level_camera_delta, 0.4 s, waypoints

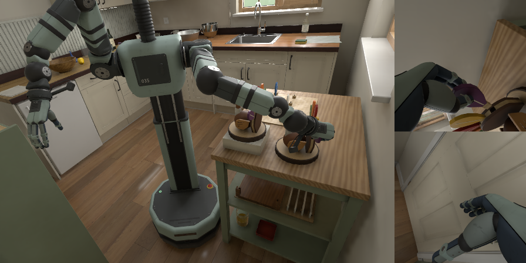R -509 345 582, 0 100 0, 3 0 -100, 81, tips 13 -10 103, 18 89 104, 3 90 105, -11 90 102. L 391 504 655, 25 71 66, -95 4 32, 3, tips 13 -30 104, 20 -45 106, 6 -45 105, -9 -36 46. Base. Camera 699, -6 55 83, 99 11 0

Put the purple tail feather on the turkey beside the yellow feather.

R500500500 L500502503501500500497t501487496i498509496m499507497r500500500 B500500500
